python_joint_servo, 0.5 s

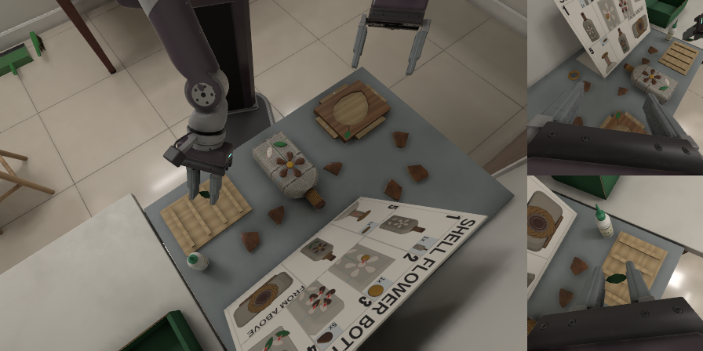R joints -22 27 75 39 118 -29 103, 564 -92 122, 51 -26 -82, -47 -88 -1, 35. L joints 46 -1 61 101 94 49 12, 413 311 245, 72 -34 -60, -52 -84 -16, 94. Torso joints 755. Base. Camera 780 1 675, -39 6 -92, 20 98 -2
right.servo_j([-0.378, 0.472, 1.310, 0.674, 2.052, -0.507, 1.799])
right.gripper.move(0.035)
left.servo_j([0.803, -0.017, 1.072, 1.754, 1.637, 0.857, 0.214])
left.gripper.move(0.094)
torso.move(0.755)
base.move(0.000, 0.000, 0.000)

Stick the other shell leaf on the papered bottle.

right.servo_j([-0.356, 0.133, 1.553, 0.847, 1.716, -0.103, 1.586])
right.gripper.move(0.032)
left.servo_j([0.801, -0.017, 1.072, 1.754, 1.640, 0.855, 0.214])
